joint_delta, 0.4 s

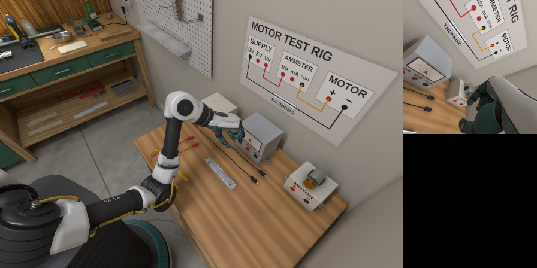R joints 45 15 104 -35 -109 9, 490 -439 250, -11 -41 -91, 70 -68 22, 16, tips 15 25 124, 15 68 125, 6 43 75, -10 40 66, -21 39 59. Torso joints 305. Base. Camera 88 -530 767, 57 30 -76, 43 -90 -3

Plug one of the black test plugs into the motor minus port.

R358553567557521441499t500500500i500500500m500499500r500500500l499500501
